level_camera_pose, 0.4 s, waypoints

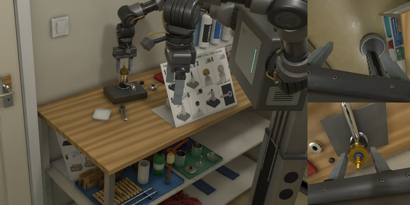R -79 931 1941, 1 100 0, -89 1 -45, 52. L 91 519 989, 0 100 0, -12 0 99, 110. Base. Camera 1890, 4 50 87, 100 -8 0
R480733735501600500411501455052 L523630497500600500488500599110 B500500500

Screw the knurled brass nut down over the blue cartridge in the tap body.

R480732735500600500481500402052
